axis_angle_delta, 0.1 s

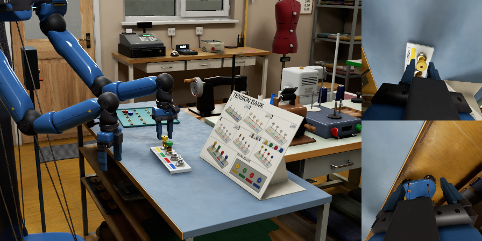R 556 -139 47, 0 0 -100, 0 -100 0, 94. L 652 138 73, 0 0 -100, 74 68 0, 34. Base. Camera 1311 -1420 652, -34 90 -29, 93 36 1

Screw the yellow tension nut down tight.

right position: 0.0 0.0 0.0
left position: -0.1 0.0 0.0; rotation: -0.40 0.84 -0.37 0.1; gripper: 1.9
base: 0.0 0.0 0.0
